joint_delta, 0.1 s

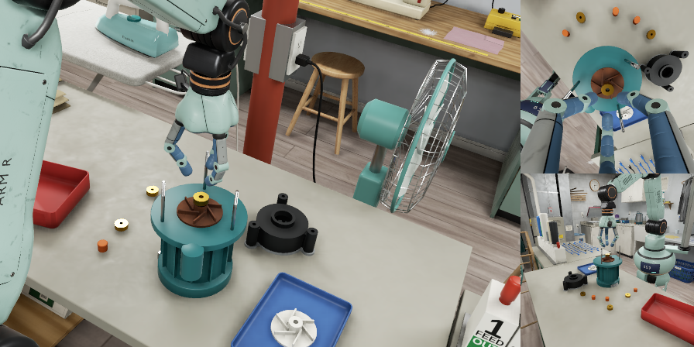R joints 23 10 103 4 58 60, 407 -171 235, 1 0 -100, 10 -100 1, 33, tips 0 -25 146, 21 12 147, -21 12 147. Torso joints 248. Base. Camera -286 -227 733, 82 -4 -58, 4 -99 13

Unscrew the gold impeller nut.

R498515520502463643501t500500500i500500500m500500500 B500500500
